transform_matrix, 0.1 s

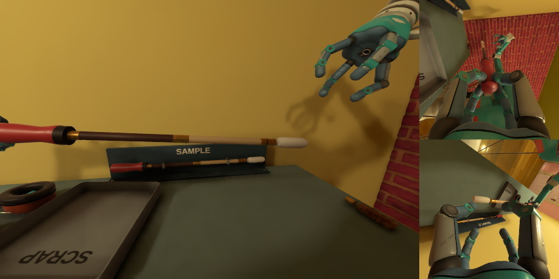R 410 -296 1131, -6 65 -75, 38 71 59, 60, tips 0 -37 123, 37 0 123, 0 37 123, -37 0 123. L 407 263 1056, 0 -100 3, 65 2 76, 21, tips 0 15 121, 15 0 121, 0 -20 122, -19 0 123. Base. Camera 169 -14 1093, 96 -14 -24, -15 -99 0
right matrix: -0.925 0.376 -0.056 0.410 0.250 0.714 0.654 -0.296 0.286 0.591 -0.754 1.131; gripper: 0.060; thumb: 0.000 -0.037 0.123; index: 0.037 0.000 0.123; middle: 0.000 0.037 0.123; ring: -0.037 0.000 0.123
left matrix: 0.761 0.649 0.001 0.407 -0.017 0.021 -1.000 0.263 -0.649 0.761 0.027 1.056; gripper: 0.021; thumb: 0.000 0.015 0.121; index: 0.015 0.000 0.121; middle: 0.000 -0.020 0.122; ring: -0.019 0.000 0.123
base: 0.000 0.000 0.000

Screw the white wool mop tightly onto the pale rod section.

right matrix: -0.999 0.017 -0.043 0.408 -0.020 0.666 0.746 -0.307 0.041 0.746 -0.665 1.125; thumb: 0.000 -0.036 0.123
left matrix: 0.359 0.933 0.000 0.407 -0.038 0.015 -0.999 0.263 -0.932 0.359 0.041 1.057; gripper: 0.006; thumb: -0.002 -0.005 0.108; index: -0.018 -0.009 0.094; middle: -0.007 0.024 0.080; ring: 0.025 -0.007 0.081
